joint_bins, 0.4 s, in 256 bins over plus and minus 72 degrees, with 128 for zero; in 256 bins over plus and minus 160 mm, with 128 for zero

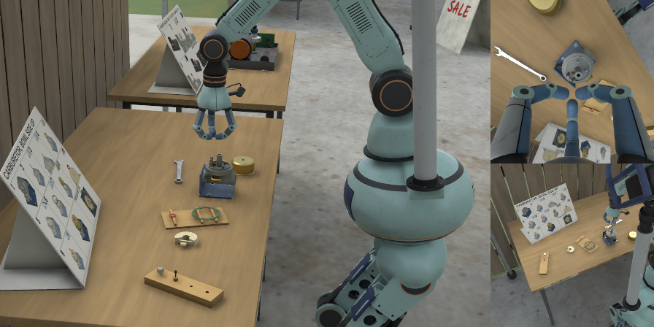R joints 0 19 112 0 42 -105, 433 2 156, 0 0 -100, -26 97 0, 11, tips 0 -14 133, 12 7 132, -12 7 132. Torso joints 277. Base. Camera 198 1832 852, 7 -92 -38, -99 -10 4

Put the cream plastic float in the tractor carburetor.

128 128 128 128 128 128 230 128 80 139 170 152 140 87 152 140 128 128 128 128
